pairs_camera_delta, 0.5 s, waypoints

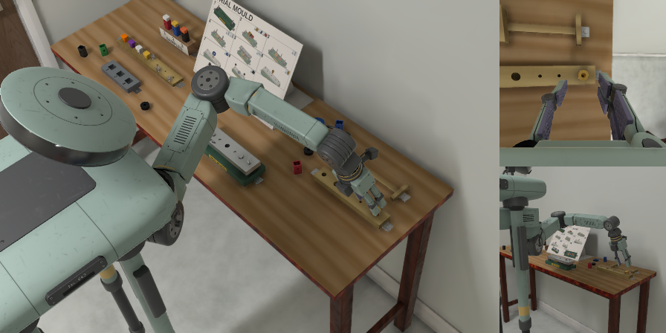R 302 85 1661, 43 51 74, 62 44 -66, 53. Base. Camera 1437, -9 -64 -76

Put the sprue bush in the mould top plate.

position x=+26 y=+14 z=+27 rotation rx=-4.9 ry=-14.6 rz=+13.1 grip=-16 | base forward=+0 left=+0 turn_left=+0.0
